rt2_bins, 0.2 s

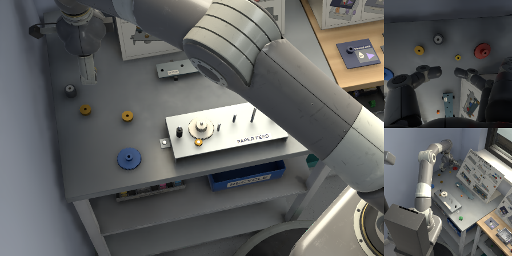R 760 105 74, 2 -3 -100, 79 -62 4, 25, tips 0 -25 158, 30 121 160, 0 23 160, -30 120 161. Base. Camera 144 446 1004, 32 -37 -87, -71 -70 4

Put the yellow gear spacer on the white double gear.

0 145 118 107 128 128 131 213 128 128 128 128 128 128 128 128 128 128 128 128 128 128 128
